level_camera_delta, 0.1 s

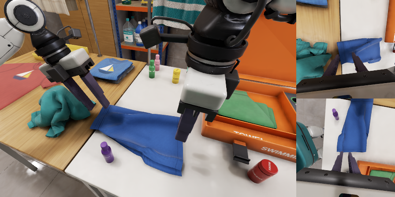R 77 257 178, -4 100 1, 34 0 94, 22. L -162 305 310, 35 94 -6, 91 -35 -19, 52. Base. Head -5 42. Camera 1178, 0 67 74, 100 0 0

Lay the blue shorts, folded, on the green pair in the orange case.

R477503523503498507508 L496499501500500499506 B500500500
